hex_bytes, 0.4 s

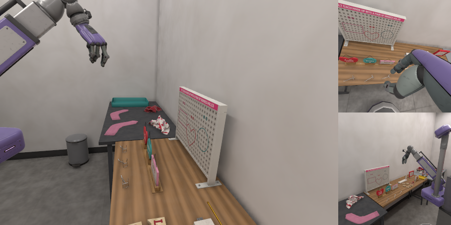R -302 8 729, -18 94 28, 94 25 -23, 30, tips 21 30 122, 21 69 123, 4 83 123, -11 46 116, -25 51 104. Base. Camera 567, 2 29 96, 100 -6 0

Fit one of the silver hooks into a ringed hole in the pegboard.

75D8C88B07EB75D7F8ABC80080080080080080080080080081377878984476378C800800800
